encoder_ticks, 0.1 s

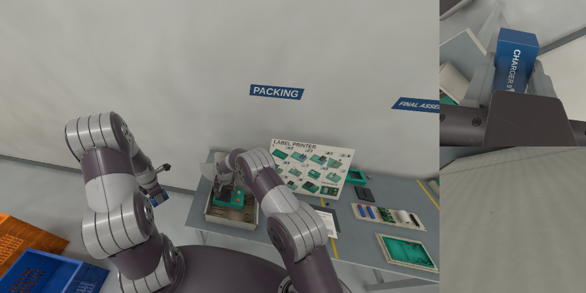R joints -34 54 17 75 0 34 34, 448 76 92, 0 0 -100, 0 -100 0, 78. L joints 33 16 28 116 1 20 106, 318 358 190, 1 0 -100, 64 77 0, 41. Torso joints 788. Base. Camera 23 18 867, 69 13 -71, 19 -98 0
1657,2661,2245,2905,2044,2429,2440,78,2428,2226,2363,3369,2054,2278,3259,41,788,0,0,2048

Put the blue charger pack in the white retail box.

1657,2662,2243,2902,2042,2434,2442,68,2428,2226,2363,3369,2054,2278,3259,39,788,0,0,2048
